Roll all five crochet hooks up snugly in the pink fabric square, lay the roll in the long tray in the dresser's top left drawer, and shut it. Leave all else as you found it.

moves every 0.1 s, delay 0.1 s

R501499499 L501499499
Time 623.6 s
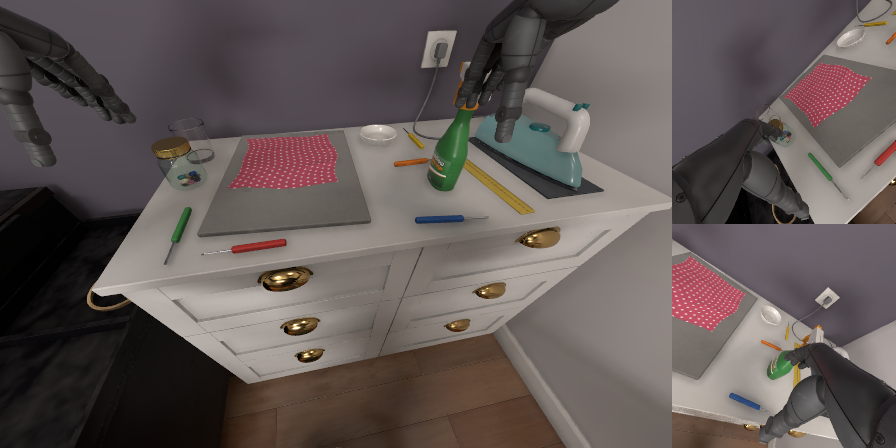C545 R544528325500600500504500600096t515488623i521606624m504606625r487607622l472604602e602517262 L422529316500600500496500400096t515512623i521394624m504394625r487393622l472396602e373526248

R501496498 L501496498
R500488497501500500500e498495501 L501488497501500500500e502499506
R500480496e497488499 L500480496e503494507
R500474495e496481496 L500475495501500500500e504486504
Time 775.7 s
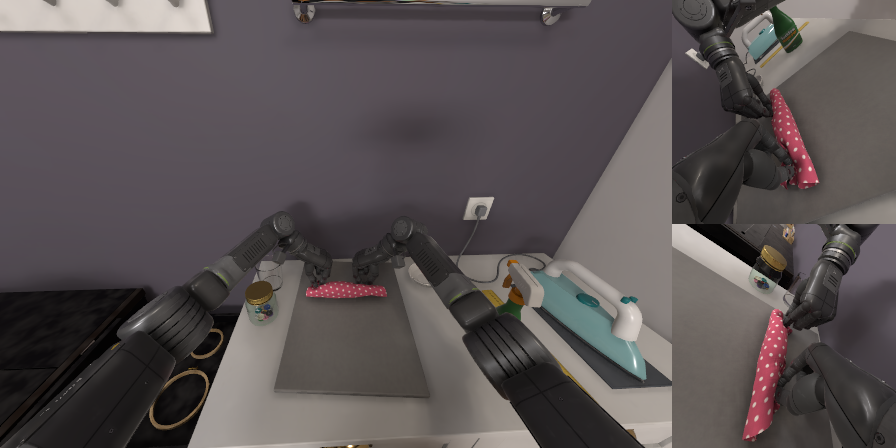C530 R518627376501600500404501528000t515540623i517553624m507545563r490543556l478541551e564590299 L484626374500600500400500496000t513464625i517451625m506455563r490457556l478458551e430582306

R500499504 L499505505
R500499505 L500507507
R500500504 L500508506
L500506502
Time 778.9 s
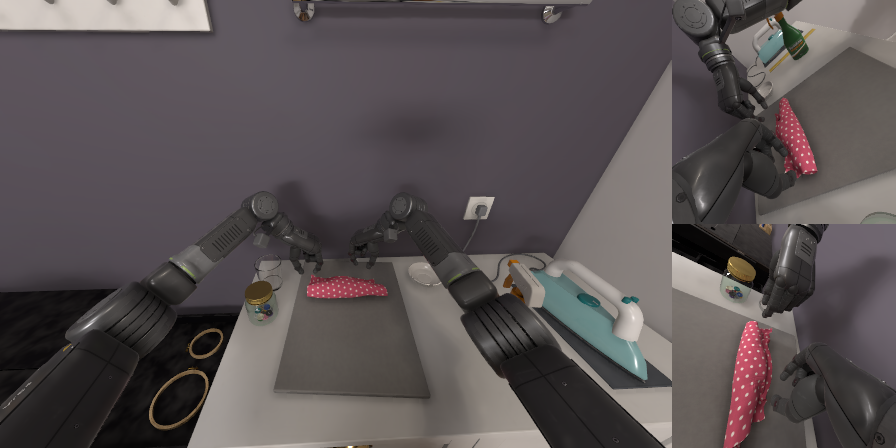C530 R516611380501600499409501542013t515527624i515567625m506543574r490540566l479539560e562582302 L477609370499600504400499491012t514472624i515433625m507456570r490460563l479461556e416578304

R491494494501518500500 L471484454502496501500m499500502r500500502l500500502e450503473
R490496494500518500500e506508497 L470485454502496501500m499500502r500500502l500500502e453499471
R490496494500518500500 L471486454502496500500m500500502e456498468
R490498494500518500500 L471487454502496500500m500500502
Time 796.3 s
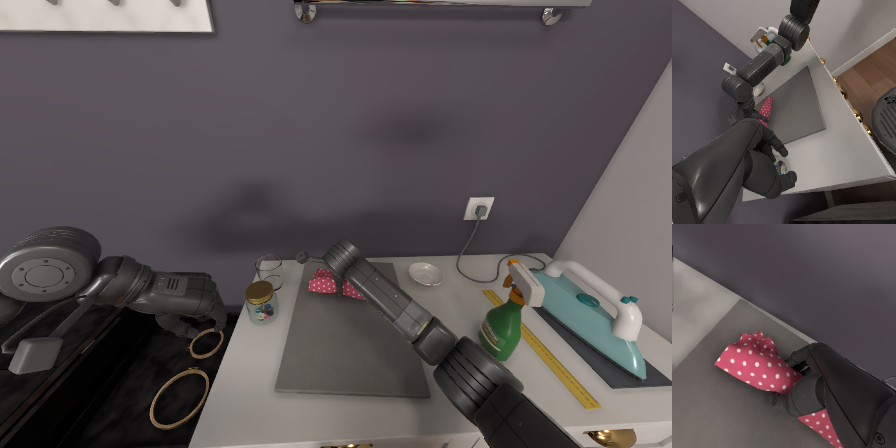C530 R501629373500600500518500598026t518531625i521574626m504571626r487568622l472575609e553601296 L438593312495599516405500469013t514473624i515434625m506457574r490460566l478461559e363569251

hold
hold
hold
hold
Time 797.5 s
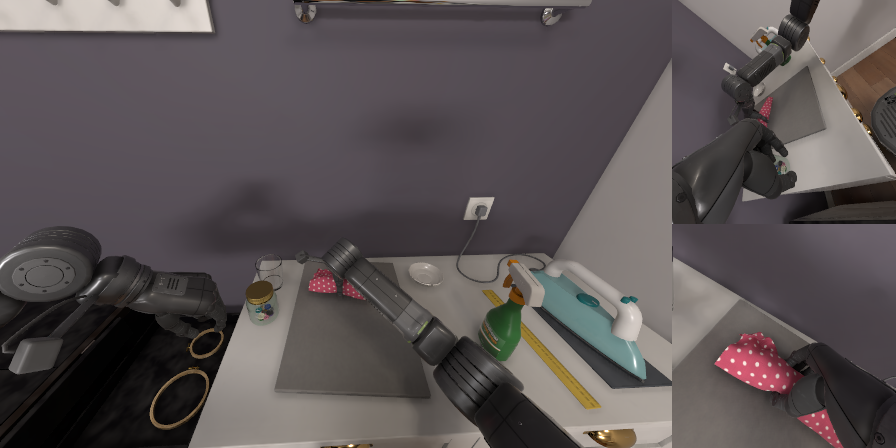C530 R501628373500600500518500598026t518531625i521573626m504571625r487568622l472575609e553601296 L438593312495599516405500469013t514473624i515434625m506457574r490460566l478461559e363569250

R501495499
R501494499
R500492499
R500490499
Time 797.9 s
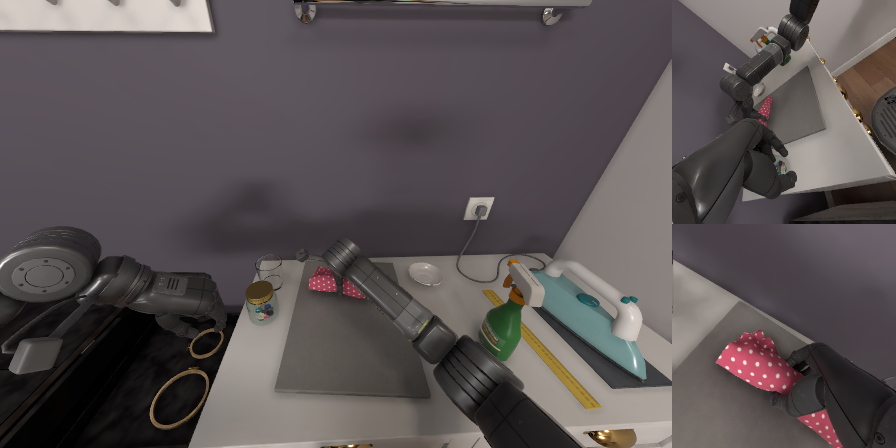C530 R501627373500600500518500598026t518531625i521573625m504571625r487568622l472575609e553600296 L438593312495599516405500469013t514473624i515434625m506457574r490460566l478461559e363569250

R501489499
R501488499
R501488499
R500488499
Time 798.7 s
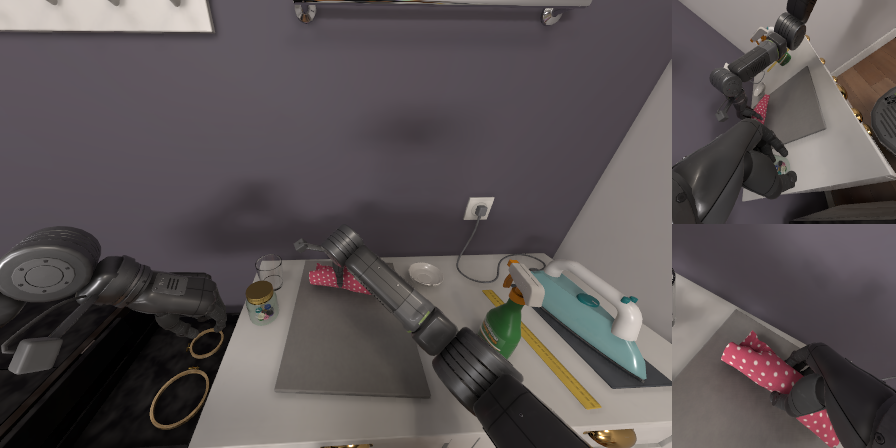C530 R501620373500600500518500598025t518532625i521572625m504571625r487568622l472575609e552597298 L438593312495599516405500469013t514473624i515434625m506457574r490460566l478461559e363569250

hold
hold
hold
hold
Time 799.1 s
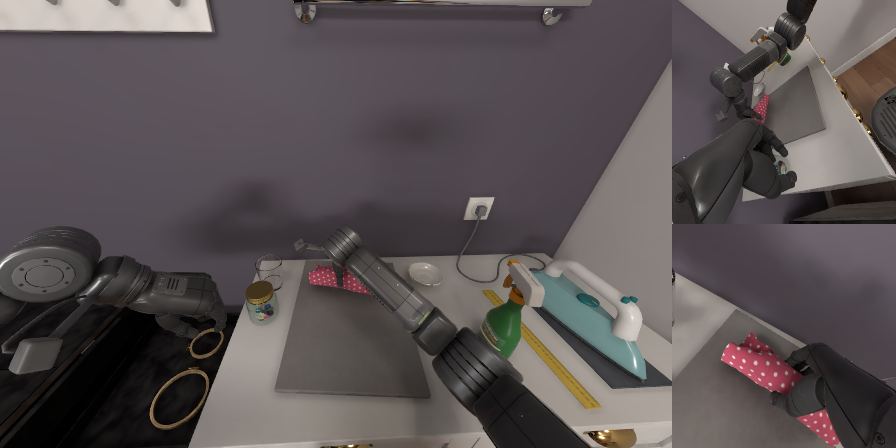C530 R501620373500600500518500598025t518532625i521572626m504571625r487568622l472575609e552597297 L438593312495599516405500469013t514473624i515434625m506457574r490460566l478461559e363569250

hold
hold
R501486499
R501474498
R502468495
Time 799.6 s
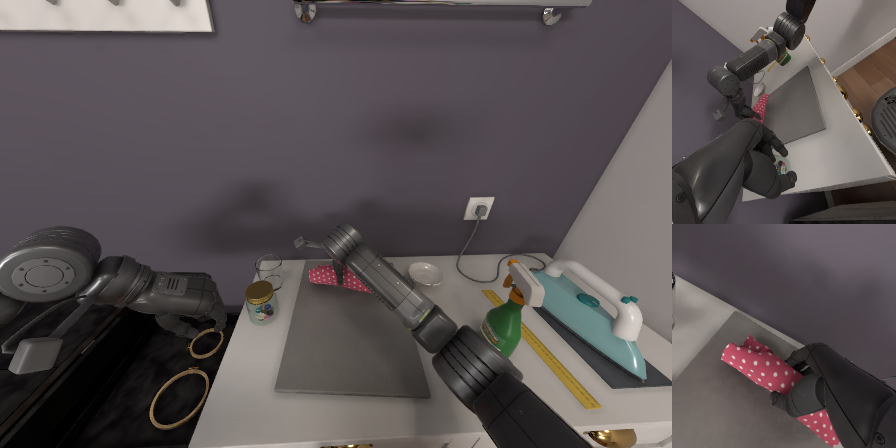C530 R501617373500600500518500598025t518532625i521572626m504571625r487568622l472575609e552596298 L438593312495599516405500469013t514473624i515434625m506457574r490460566l478461559e363569250

R505469489500498500500e507488505
R510474479500496500500e521491503
R514480470500495500500e532493501
R516487464500494500500e538493499
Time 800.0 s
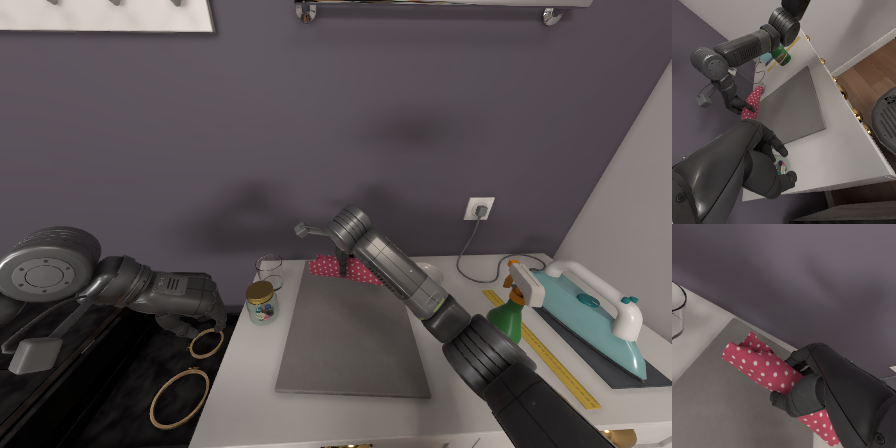C530 R504605367500600500515500599025t518532625i521572626m504571625r487568622l472575609e556592300 L438593312495599516405500469013t514473624i515434625m506457574r490460566l478461559e363569250

R516490462500493500500e539492497
R516491461499493500500e533496494
R515491462499494500500e526501493
R515491462499494500500e528496493
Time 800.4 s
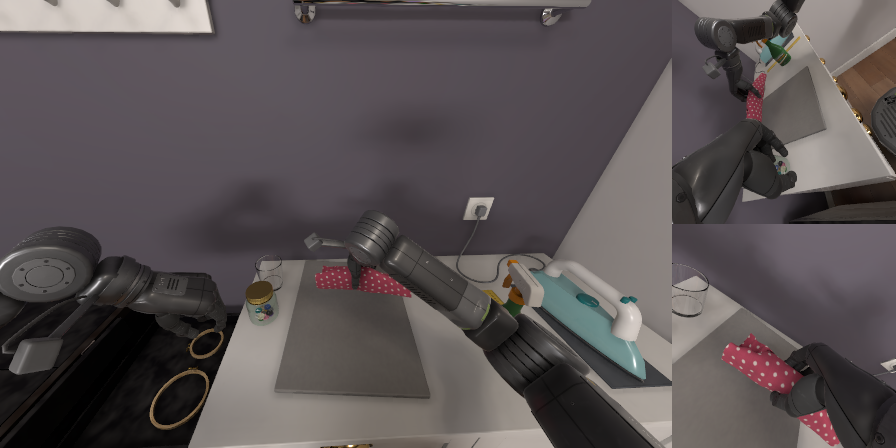C530 R510601351500600501505499600025t518532625i521572626m504571625r487568622l472575609e572590298 L438593313495599516405500469013t514473624i515434625m506457574r490460566l478461559e363569250

R515492463499494500500e532488494
R514492468500494500500e529484494
R511495476499495500500e522486495
R506496487e511490498
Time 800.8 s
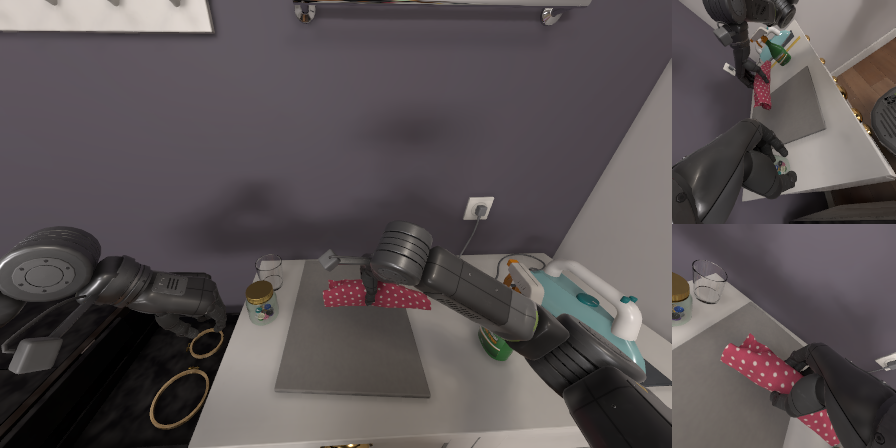C530 R516598337500600501496499600025t518532625i521572626m504571625r487568622l472575609e584586295 L438593313495599516405500469013t514473624i515434625m506457574r490460566l478461559e363569251

hold
hold
hold
hold
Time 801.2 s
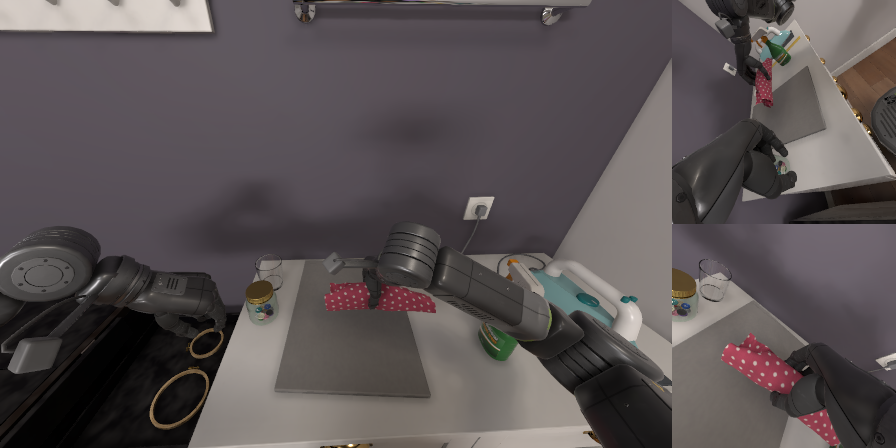C530 R516598335500600500495500600025t518532625i521572626m504571625r487568622l472575609e587583295 L438593312495599516405500469013t514473624i515434625m506457574r490460566l478461559e363569250

hold
R501499499
hold
hold
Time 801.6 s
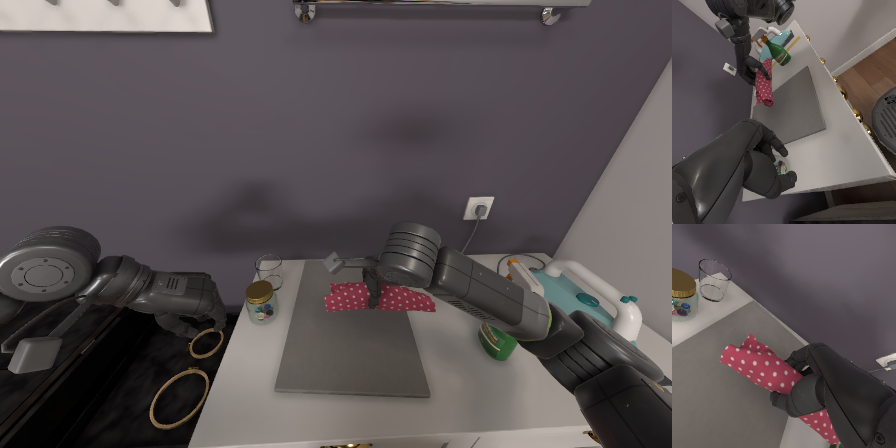C530 R516598335500600500495500600025t518532625i521572626m504571625r487568622l472575609e587584295 L438593312495599516405500469013t514473624i515434625m506457574r490460566l478461559e363569250

hold
hold
hold
hold
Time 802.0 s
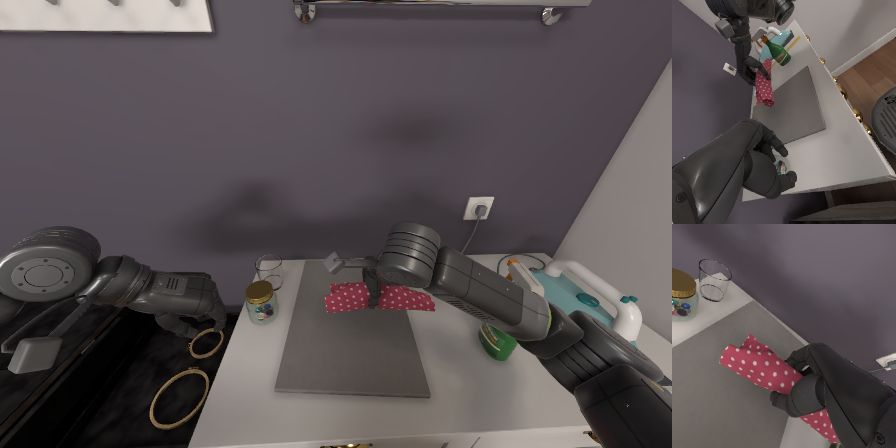C530 R516598335500600500495500600025t518532625i521572626m504571625r487568622l472575609e587584295 L438593312495599516405500469013t514473624i515434625m506457574r490460566l478461559e363569250

hold
hold
hold
hold
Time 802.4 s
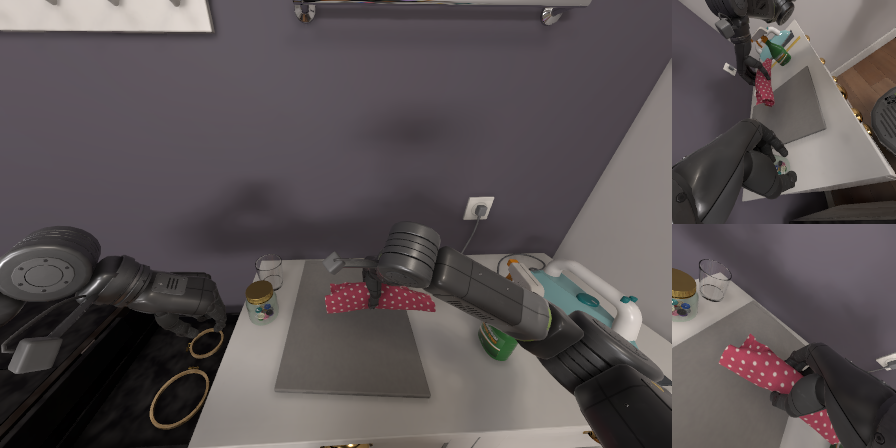C530 R516598335500600500495500600025t518532625i521572626m504571625r487568622l472575609e587584295 L438593312495599516405500469013t514473624i515434625m506457574r490460566l478461559e363569250

hold
hold
hold
hold
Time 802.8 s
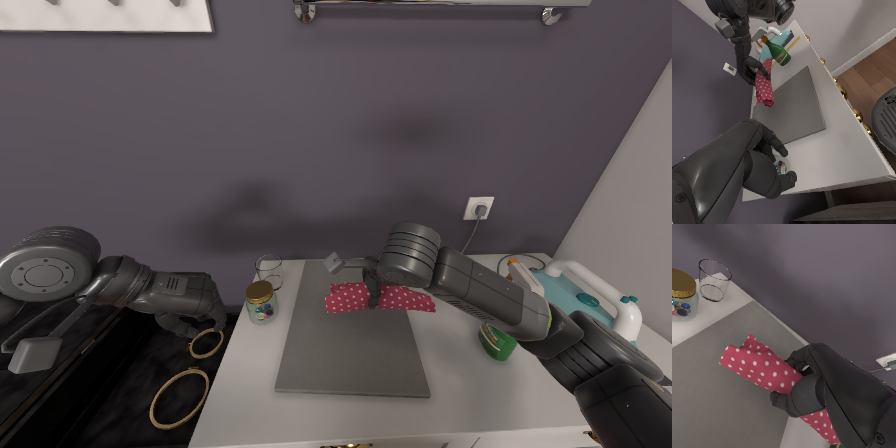C530 R516598335500600500495500600025t518532625i521572626m504571625r487568622l472575609e587584295 L438593312495599516405500469013t514473624i515434625m506457574r490460566l478461559e363569250

hold
hold
hold
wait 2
B499500500
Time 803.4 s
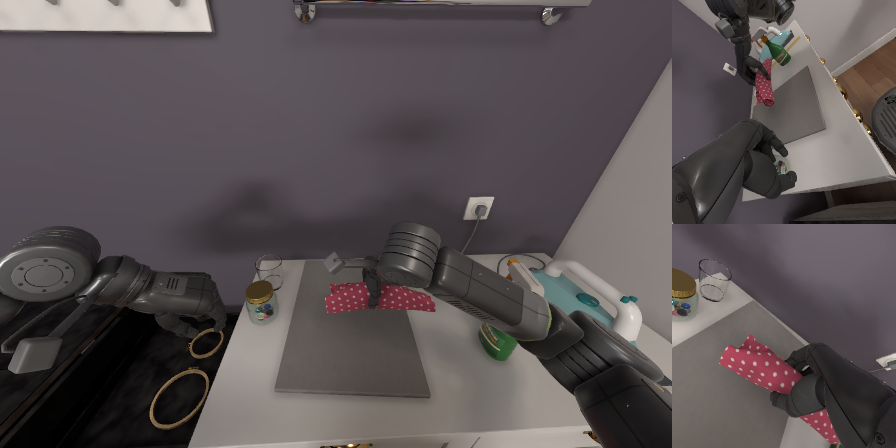C530 R516598335500600500495500600025t518532625i521572626m504571625r487568622l472575609e587584295 L438593312495599516405500469013t514473624i515434625m506457574r490460566l478461559e363569250

B497500500
B495500501
B494499501
B493499501
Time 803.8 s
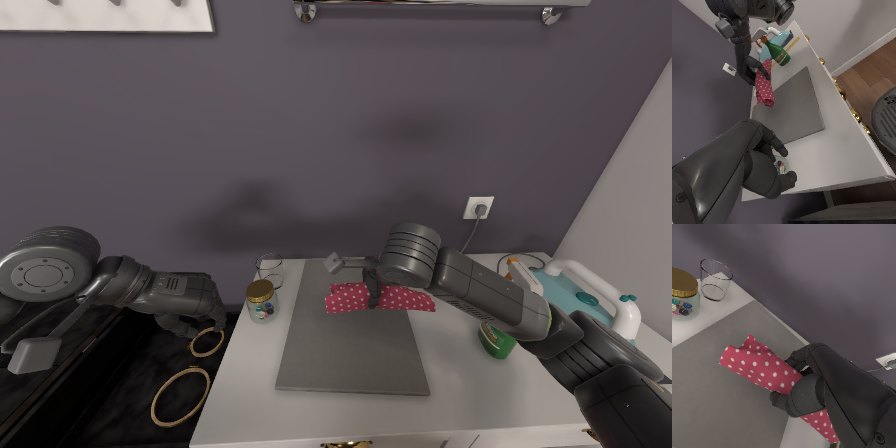C530 R516598335500600500495500600025t518532625i521572626m504571625r487568622l472575609e587584295 L438593312495599516405500469013t514473624i515434625m506457574r490460566l478461559e363569251

B491500500
B491500500
B490499501
B490499502
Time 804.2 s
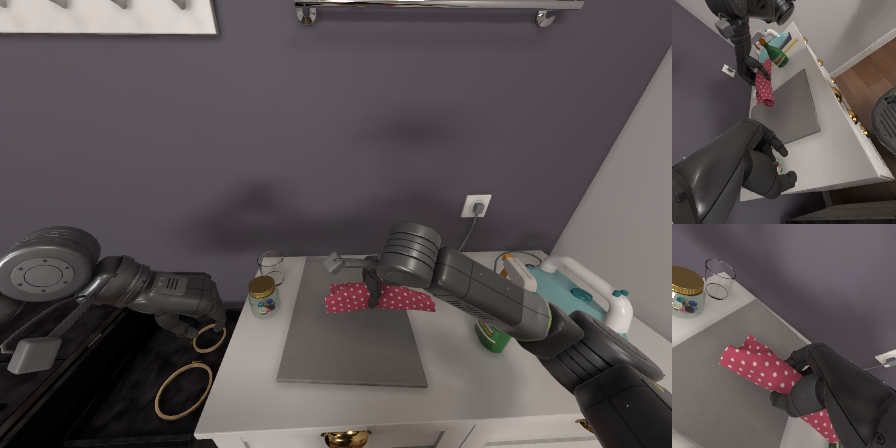C530 R516598335500600500495500600025t518532625i521572626m504571625r487568622l472575609e587584295 L438593312495599516405500469013t514473624i515434625m506457574r490460566l478461559e363569251

B490499501
B491499500
B491500501
B491500501
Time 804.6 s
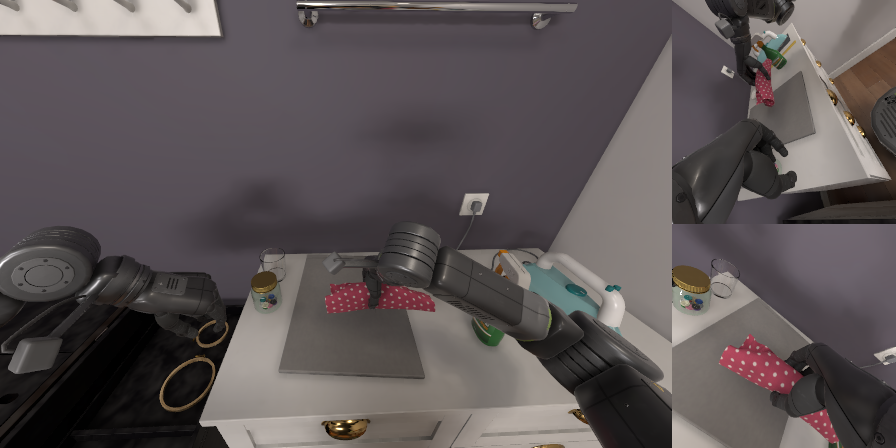C530 R516598335500600500495500600025t518532625i521572626m504571625r487568622l472575609e587584295 L438593313495599516405500469013t514473624i515434625m506457574r490460566l478461559e363569251

B492499501
B494499500
B495500501
B496500500
